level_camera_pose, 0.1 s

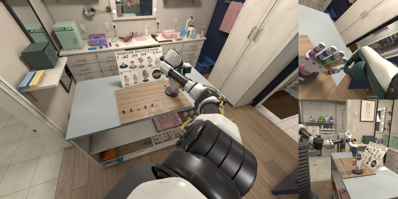R 250 467 668, 28 96 -6, 70 -16 69, 0, tips 16 41 124, 17 53 125, 6 45 63, -10 43 56, -22 42 51. Base. Head -48 46. Camera 677, 1 73 68, 100 -1 0
R563617417528596494570484569000t500500500i500500500m500500500r500500500l500500500 B500500500 E500500

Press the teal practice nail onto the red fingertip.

R562617417528596494570484569000t502510497i501491496m500499501l501499500 E501500
